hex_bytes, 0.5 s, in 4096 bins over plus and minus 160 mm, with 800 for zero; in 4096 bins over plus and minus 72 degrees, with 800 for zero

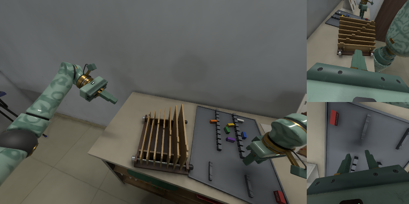R 405 471 161, 0 100 -6, -99 -1 -12, 43. L -174 312 354, 82 50 -27, -31 -1 -95, 0. Base. Head 0 42. Camera 1320, 0 67 74, 100 0 0

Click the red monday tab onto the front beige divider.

AEA6637EE7BC6A24FE89D800800800800800800FFF800800800800800
